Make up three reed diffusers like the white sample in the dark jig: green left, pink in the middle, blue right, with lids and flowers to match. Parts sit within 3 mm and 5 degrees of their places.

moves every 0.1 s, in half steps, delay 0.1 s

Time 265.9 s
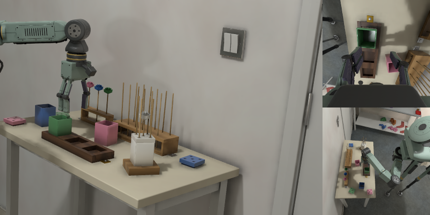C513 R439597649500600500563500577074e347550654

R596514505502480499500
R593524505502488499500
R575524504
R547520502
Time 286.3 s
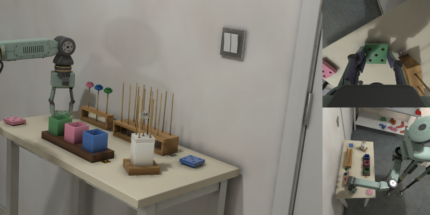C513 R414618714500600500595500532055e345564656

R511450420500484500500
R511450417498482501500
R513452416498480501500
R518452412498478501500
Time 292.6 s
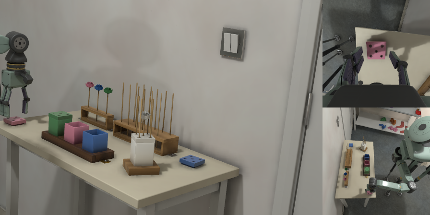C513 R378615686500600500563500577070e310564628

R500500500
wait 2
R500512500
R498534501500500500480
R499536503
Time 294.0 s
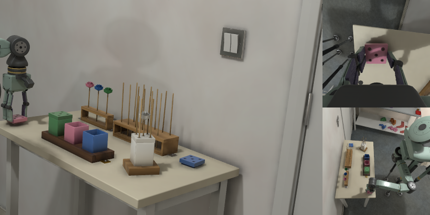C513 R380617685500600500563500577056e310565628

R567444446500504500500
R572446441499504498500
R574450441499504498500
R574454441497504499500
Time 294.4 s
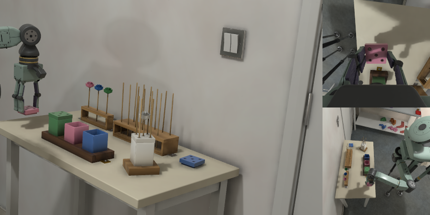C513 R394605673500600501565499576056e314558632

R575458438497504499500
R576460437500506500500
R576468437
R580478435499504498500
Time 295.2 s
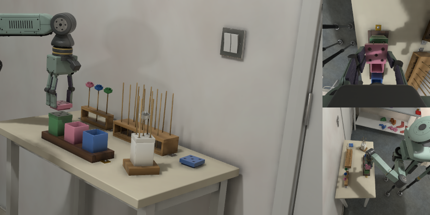C513 R428593645499600501570500572056e338542647

R557530453499502498500
R538526469e544512523
R519516484e525526519
R506508495e510526513
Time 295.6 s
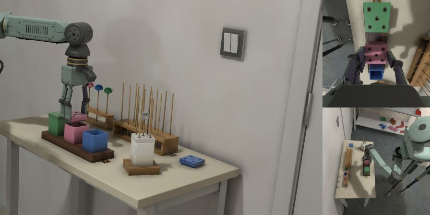C513 R440599634500600501571500570056e352541653

Re503516505
hold
R499500503
hold
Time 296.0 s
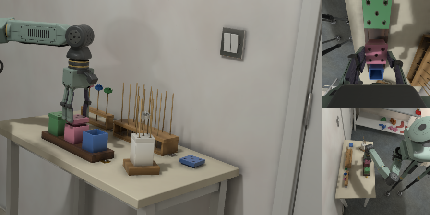C513 R441600633500600500571500570056e353545654

R500500500
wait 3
R502500499
R504502494
R504502494
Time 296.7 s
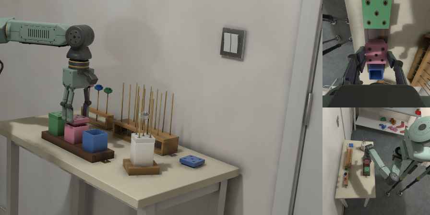C513 R441600633500600500571500570056e353545654

R501502497
R500504500
R500508500
R502510499
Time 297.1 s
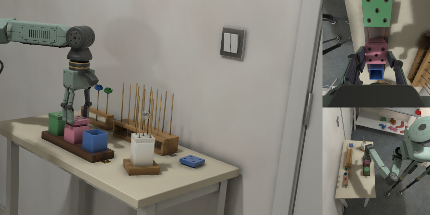C513 R442601633500600500571500570056e354545655

R502510499
R502508499
hold
hold
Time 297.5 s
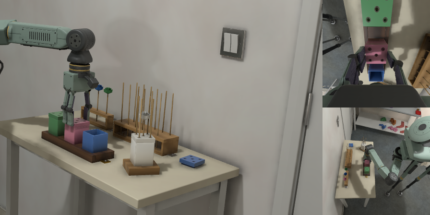C513 R442602632500600500571500570056e355546655

R500500500
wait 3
R500500500500500500510
R500500500500500500506
hold
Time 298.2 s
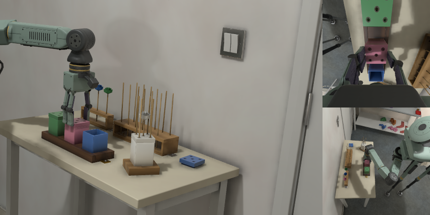C513 R442602632500600500571500570058e354546655

hold
R500494500500500500508
R502478499
R514466498
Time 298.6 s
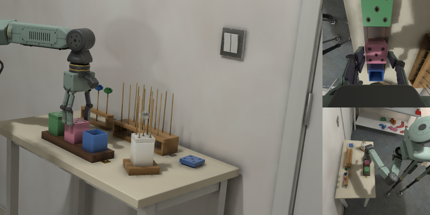C513 R442602632500600500571500570062e354545655

R541464494
R570470489500498500500
R592482485
R601496483500496500500e611510518
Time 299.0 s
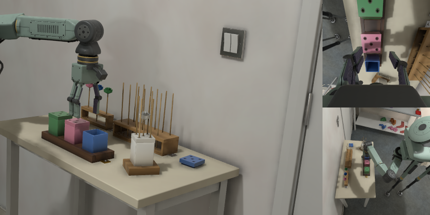C513 R453594631500600500571500571070e370539656

R602506482500496500500e614526517
R603516480500496500500e611518505
R602522478501496497500e603508493
R604528477501494497500
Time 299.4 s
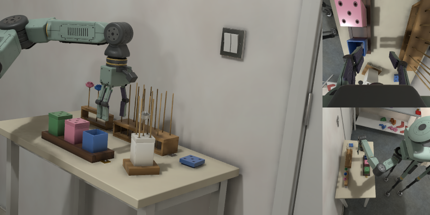C513 R473596627499600500569501573070e389543658

R600530481
R601530481499496498500
R601530481501496497500
R600532481501496497500
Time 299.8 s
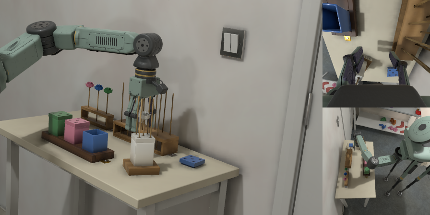C513 R495602622499600500566501575070e411545654

R601534481501496497500
R601534481501496497500
R602534482501496497500
R590532484
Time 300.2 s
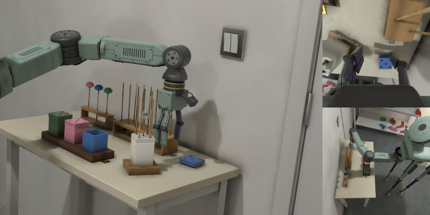C513 R520609617499600500563501577070e436552642

R572528488
R548520493
R521512499
R505506502
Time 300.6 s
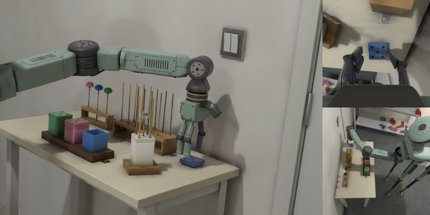C513 R534614614500600500563500578070e446556634

hold
R500500500500500500500
hold
hold
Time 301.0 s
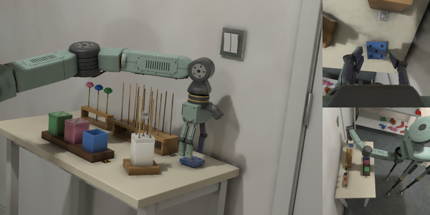C513 R534615615500600500563500578070e446556634

R499522503
R499540503500500500480
R499534503
hold
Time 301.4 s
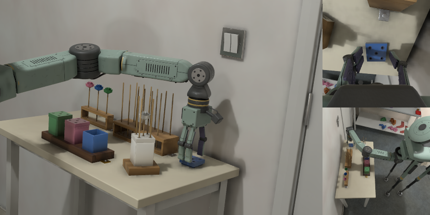C513 R534620615500600500563500578069e446559635

hold
hold
hold
R500500500
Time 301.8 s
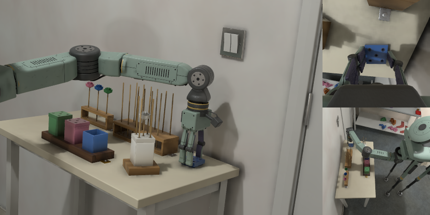C513 R534621615500600500563500578055e445559635

R500500500500500500492
hold
hold
R487480502
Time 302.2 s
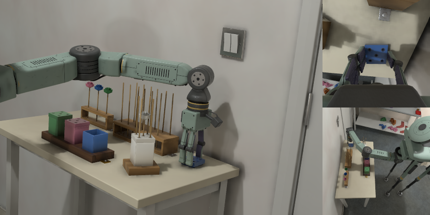C513 R534621615500600500563500578055e445559635

R471460505
R444446509
R421440511500502500500
R408438511500504500500
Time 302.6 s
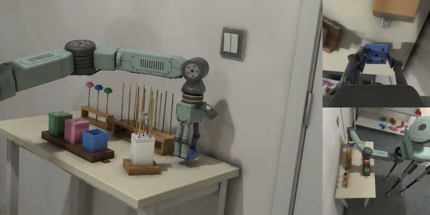C513 R527614616500600500563499578055e440554639

R406442507499506503500
R405448501499506503500
R399452497499506503500
R395464494499506503500
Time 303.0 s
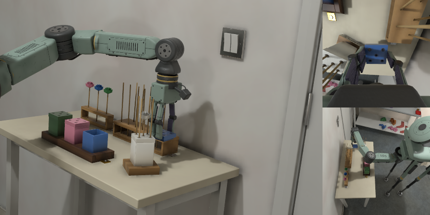C513 R507601617501600501566499575055e422545649

R392478496499506503500
R393492498499506503500
R390502497499506503500
R388508498498506501500
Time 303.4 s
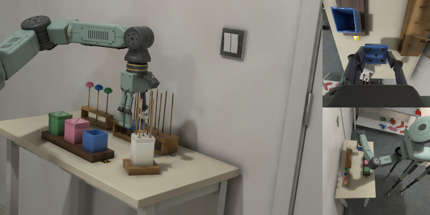C513 R484596617501600501569499572055e402541655

R395512499498504501500
R416516500
R438514501
R467510500
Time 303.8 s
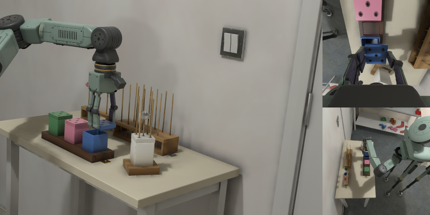C513 R462598616501600501571499570055e381543658

R491506500
hold
hold
hold
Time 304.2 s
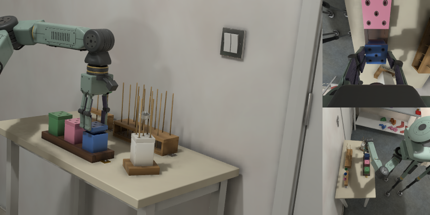C513 R458600616500600500571500570055e378544659

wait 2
R502500499
R503502496
R505504496
R503504496
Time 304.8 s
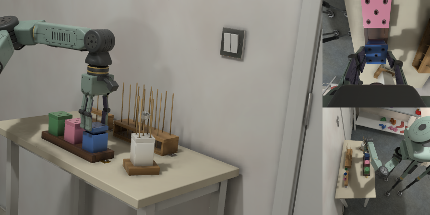C513 R458600616500600500571500570055e378544659

R500504500
R500506500
R500510500
R500510500
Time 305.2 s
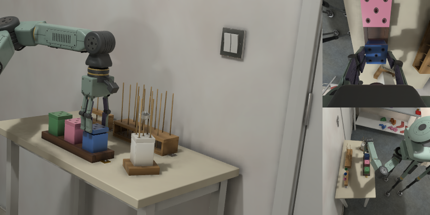C513 R459602616500600500571500570055e379544659

R500506500
hold
hold
R500500500
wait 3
R500500500500500500510
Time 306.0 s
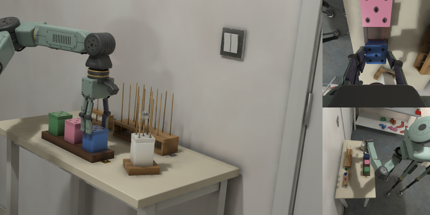C513 R459603616500600500571500570055e379545659

R500500500500500500507
hold
hold
R500494500500500500506
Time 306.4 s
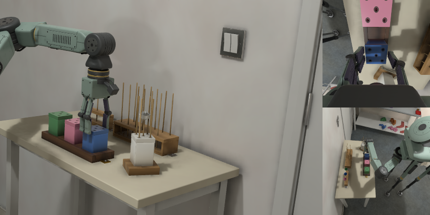C513 R459603616500600500571500570062e379545659

R498480501
R499470512
R499468536
R500468560
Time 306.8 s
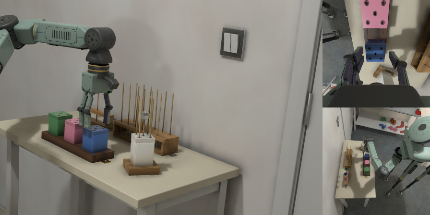C513 R458597619500600500571500570068e377543658

R500466580
R500464593500500500478
R502464597
R502464597
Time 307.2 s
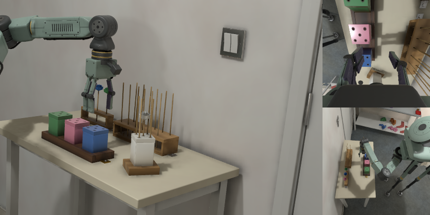C513 R458590636500600499571500570067e372544658

R501464595
R500466598
R499476600
R500486602
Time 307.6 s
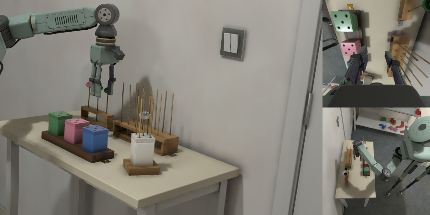C513 R459582660500600499572500570046e371544658

R501492606
R502496601
R502500601
R500502593
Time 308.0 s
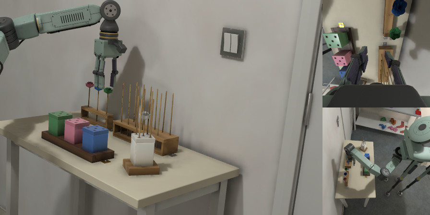C513 R459581680500600499571501570046e374545659

R500502575
R501504548
R503504521
R503504505
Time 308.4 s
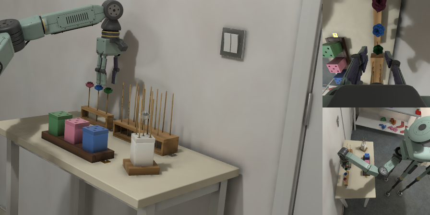C513 R458582694500600499571500570046e379546659

hold
hold
hold
R504506503
R504514505
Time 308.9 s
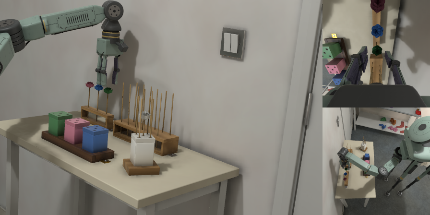C513 R459582694500600500571500570046e379546660

R504526503
R500534500500500500482
R500524500
R500510500
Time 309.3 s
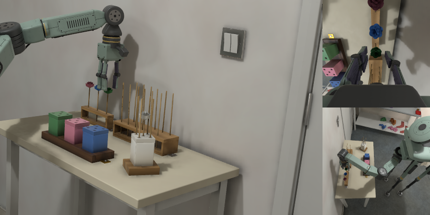C513 R459588695500600500571500570043e378549660

hold
hold
hold
R500476500500500500496
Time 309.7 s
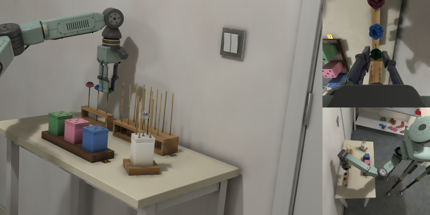C513 R459588695500600500571500570031e378550660

R500450500
R500432500
R499430498
R490446487
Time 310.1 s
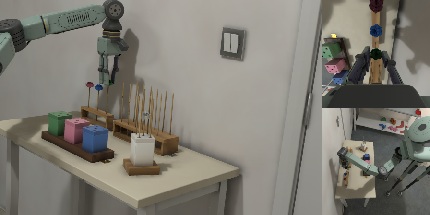C513 R459577695500600500571500570031e381543658

R477464471
R459470451
R446472433500500500500
R439474423500500500500
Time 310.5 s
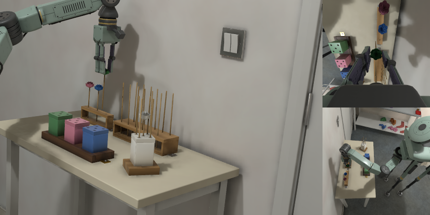C513 R453569687501600501571499570031e371539656

R440476420500500500500
R441484417
R440492416497500499500
R439498414
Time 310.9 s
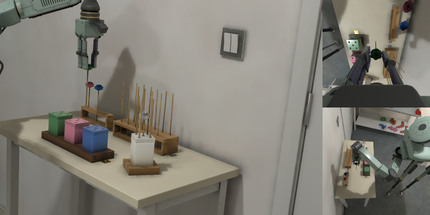C513 R441565671501600502572497570031e359538653

R442500419498500501500
R453502434
R466504452498500501500
R482506475
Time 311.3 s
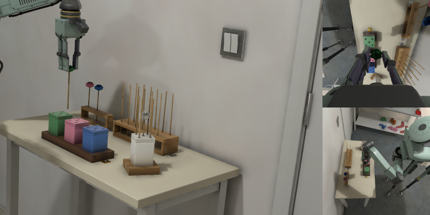C513 R429564654502600503572497570031e345538648

R495506494
hold
hold
hold
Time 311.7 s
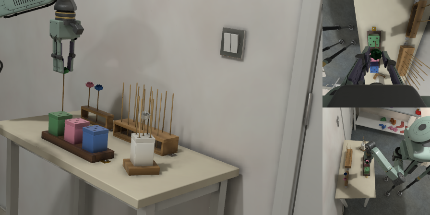C513 R427565651502600502572498570031e342539647

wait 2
R499502498
R497502493
R496504491
R496504491
R497506493
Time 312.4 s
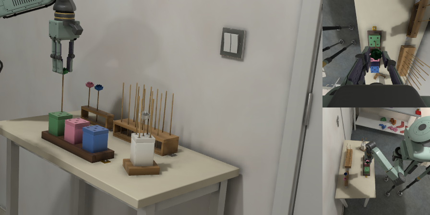C513 R426566650502600502572498570031e342539647

R498508496
R499510498
R500508500
hold
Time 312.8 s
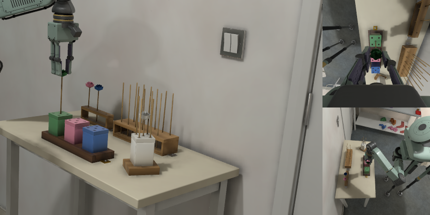C513 R426568649502600502572498570031e341540647

hold
R498534501499500498500e480492485
R496566502e470502483
R496574502499500498500e476522496
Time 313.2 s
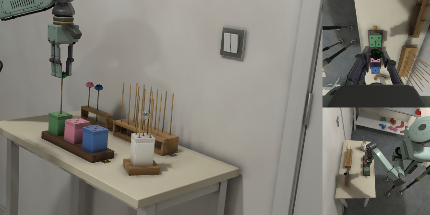C513 R426571649502600501572498570031e339540646

R499568503e484530503
R501550502499500498500
R500526500
R500508500
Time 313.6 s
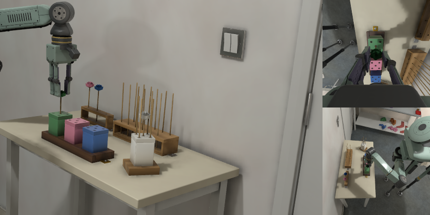C513 R425585650503600501571497570031e335545646

hold
hold
R500502500500500500510
R500502500500500500507
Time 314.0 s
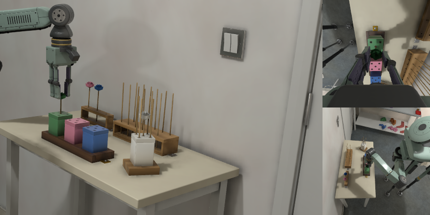C513 R425586650503600501571497570031e335545646

hold
hold
R500488500500500500504
R500470500
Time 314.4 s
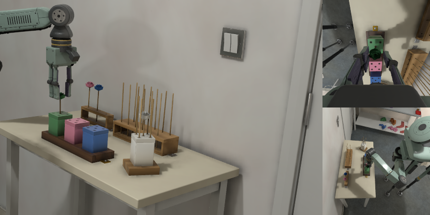C513 R425586650503600501571497570038e335545646

R502464510500500500508
R507470528
R512478554
R517482578
